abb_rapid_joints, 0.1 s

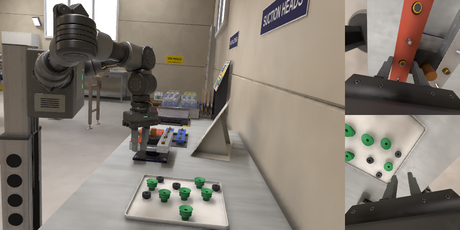R joints 137 66 -137 125 -78 13 20, 389 -450 167, 0 0 -100, -84 -55 0, 27. L joints 105 -3 -107 105 -69 10 94, 422 -16 106, 0 0 -100, 97 -25 0, 47. Torso joints 700. Base. Camera 328 -1397 450, 17 97 -18, 98 -16 7
T_ROB_R: MoveAbsJ [137.0,65.7,-136.8,125.1,-77.8,12.8,20.0], vmax, fine, tool0;
T_ROB_R: g_MoveTo 27.1;
T_ROB_L: MoveAbsJ [105.0,-3.4,-106.8,105.4,-69.1,9.7,94.1], vmax, fine, tool0;
T_ROB_L: g_MoveTo 47.3;
Set_torso [699.8];
Set_base [0.0,0.0,0.0];

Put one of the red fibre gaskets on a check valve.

T_ROB_L: MoveAbsJ [105.0,-3.5,-106.8,105.4,-69.1,9.7,94.1], vmax, fine, tool0;
T_ROB_L: g_MoveTo 61.3;
